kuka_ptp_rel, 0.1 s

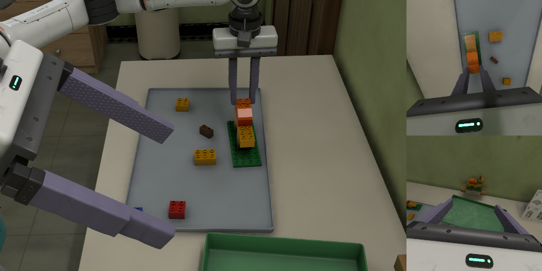R joints 135 35 -83 116 -92 87 -106, 458 -74 439, 78 14 -61, 17 -98 0, 128. L joints 91 62 -85 64 88 -96 -78, 511 519 111, 0 0 -100, -98 -18 0, 30. Torso joints 293. Base. Camera 551 -408 774, -11 76 -64, 99 12 -3

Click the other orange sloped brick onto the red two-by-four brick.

R: PTP_REL {A1 -0.05, A2 -0.10, A3 -0.05, A4 -0.12, A5 -0.05, A6 -0.03, A7 -0.04}
L: PTP_REL {A1 -0.46, A2 -0.08, A3 -0.03, A4 -0.21, A5 0.01, A6 0.46, A7 -0.12}
L: GRIP(21.4)
